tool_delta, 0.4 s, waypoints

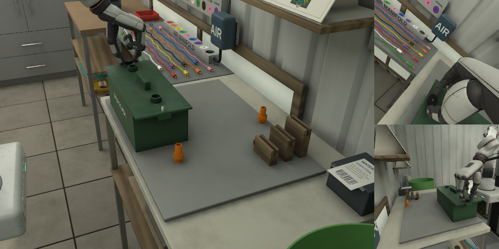R -194 450 1158, 0 100 0, 88 0 47, 13, tips 21 43 176, 22 91 178, 9 63 99, -14 59 88, -31 58 79. Base. Camera 612, 0 52 85, 100 0 0

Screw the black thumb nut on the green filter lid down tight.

R500500500500500500496t481504500i518496500m500500500r500500500l500500500 B500500500
